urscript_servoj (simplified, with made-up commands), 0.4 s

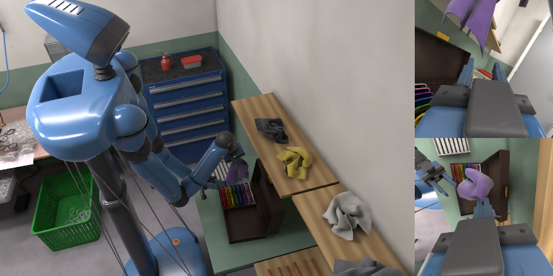R joints -13 11 125 12 -115 -72, 489 -77 406, 30 26 -92, 95 -1 31, 2. L joints -23 1 39 151 -79 -140, 401 -32 216, 54 -74 41, -84 -43 32, 44. Torso joints 841. Base. Camera 201 -1064 1463, 12 75 -66, 97 -24 -9
right: servoj([-0.2330, 0.1948, 2.1896, 0.2021, -2.0105, -1.2510])
right: rq_move(249)
left: servoj([-0.3933, 0.0172, 0.6770, 2.6366, -1.3867, -2.4352])
left: rq_move(135)
set_torso([0.841])
set_base([0.000, 0.000, 0.0000])

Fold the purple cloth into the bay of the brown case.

right: servoj([-0.2329, 0.1944, 2.1901, 0.2020, -2.0096, -1.2518])
right: rq_move(255)
left: servoj([-0.4365, 0.0296, 0.7305, 2.6680, -1.3142, -2.4296])
left: rq_move(157)
set_base([0.000, 0.000, 0.0003])
